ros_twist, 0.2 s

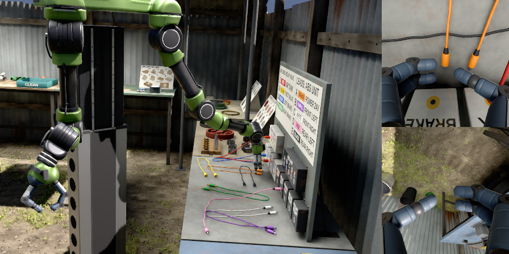R 369 -418 194, 26 -4 -97, 17 99 0, 24, tips 0 -21 130, 12 20 130, -12 20 130. L 176 804 40, 13 10 -99, -61 79 0, 24, tips 0 21 130, 12 -20 131, -12 -20 131. Base. Camera 1520 -829 766, -74 63 -24, 64 77 5

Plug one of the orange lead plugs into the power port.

right_twist: {linear: {x: 0.000, y: 0.000, z: 0.000}, angular: {x: 0.00, y: 0.00, z: 0.00}}
right_gripper: {position: 0.024}
right_thumb: {thumb_x: 0.000, thumb_y: 0.000, thumb_z: 0.000}
right_index: {index_x: 0.000, index_y: 0.000, index_z: 0.000}
right_middle: {middle_x: 0.000, middle_y: 0.000, middle_z: 0.000}
left_twist: {linear: {x: 0.003, y: 0.001, z: -0.028}, angular: {x: -0.01, y: 0.00, z: -0.05}}
left_gripper: {position: 0.024}
left_thumb: {thumb_x: 0.000, thumb_y: 0.000, thumb_z: 0.000}
left_index: {index_x: 0.000, index_y: 0.000, index_z: 0.000}
left_middle: {middle_x: 0.000, middle_y: 0.000, middle_z: 0.000}
cmd_vel: {linear: {x: 0.000, y: 0.000}, angular: {z: 0.00}}
